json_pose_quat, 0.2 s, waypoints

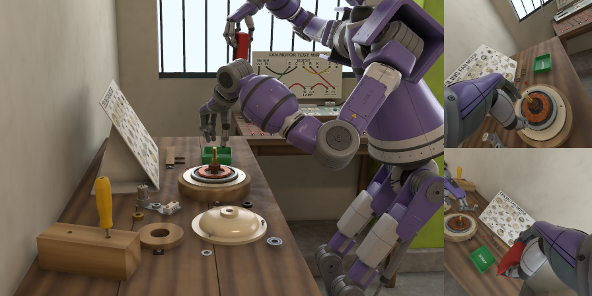R 388 -298 392, 0 0 -100, 97 24 0, 36, tips 18 13 124, 26 63 126, 8 66 124, -10 43 55. L 489 93 162, -1 -4 -100, -48 88 -3, 45, tips 15 -18 125, 23 -77 126, 6 -78 125, -10 -40 66. Base. Camera 574 1307 509, -8 -95 -29, -100 8 1
{"right": {"position": [0.388, -0.298, 0.392], "rotation": [0.002, 0.615, 0.789, 0.001], "gripper": 0.036, "thumb": [0.018, 0.013, 0.124], "index": [0.026, 0.063, 0.126], "middle": [0.008, 0.066, 0.124], "ring": [-0.010, 0.043, 0.055]}, "left": {"position": [0.489, 0.093, 0.162], "rotation": [0.010, 0.248, -0.969, 0.017], "gripper": 0.045, "thumb": [0.015, -0.018, 0.125], "index": [0.023, -0.077, 0.126], "middle": [0.006, -0.078, 0.125], "ring": [-0.010, -0.040, 0.066]}, "base": [0.000, 0.000, 0.000]}

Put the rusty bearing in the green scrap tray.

{"right": {"position": [0.388, -0.297, 0.393], "gripper": 0.021, "thumb": [0.021, 0.057, 0.110], "index": [0.021, 0.044, 0.118], "middle": [0.005, 0.047, 0.114]}, "left": {"position": [0.491, 0.052, 0.153], "rotation": [-0.003, 0.184, -0.983, 0.016], "gripper": 0.048, "thumb": [0.015, -0.015, 0.125], "index": [0.023, -0.078, 0.126], "middle": [0.006, -0.079, 0.126]}}
